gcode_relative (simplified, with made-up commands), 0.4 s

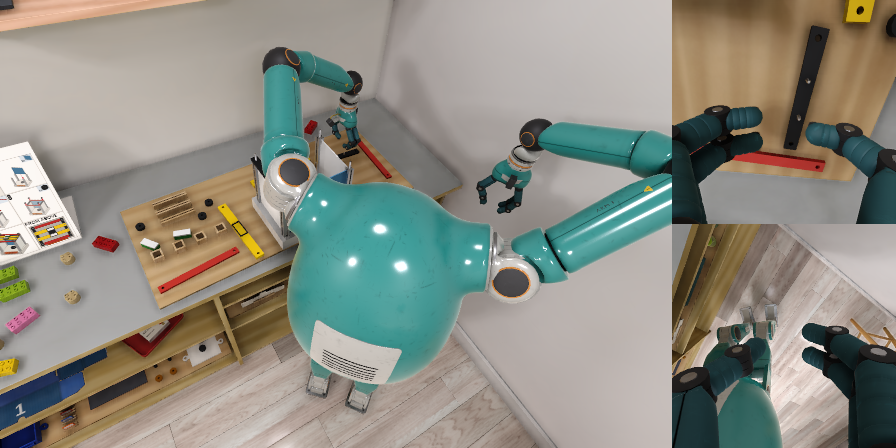R 299 -242 255, 0 1 -100, -6 -100 -1, 31, tips 0 -25 145, 12 23 147, -12 23 147. L 532 253 110, -2 1 -100, 57 82 0, 33, tips 0 26 129, 12 -24 131, -12 -24 131. Base. Camera -489 8 1001, 59 13 -79, 32 -94 8

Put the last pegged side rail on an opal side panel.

T1 G91 G1 X0.0 Y0.0 Z0.0 A0.0 B0.0 C0.0 S30.5
T2 G91 G1 X18.6 Y17.4 Z-49.1 A-0.6 B-0.7 C-6.8 S32.7
